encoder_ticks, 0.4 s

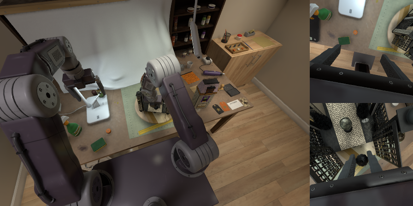R joints -9 50 108 -41 21 76, 463 -186 210, 15 -22 -97, -48 -87 12, 32. L joints -4 29 77 0 74 4, 479 159 458, 0 0 -100, 0 -100 0, 110. Torso joints 807. Camera 10 -23 957, 53 -18 -83, -32 -95 0
1945,2616,3271,1577,2286,2911,32,2005,2377,2927,2050,2887,2089,110,807

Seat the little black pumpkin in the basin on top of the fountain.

2036,2704,3030,1807,2326,2586,27,2004,2377,2928,2049,2887,2090,110,807
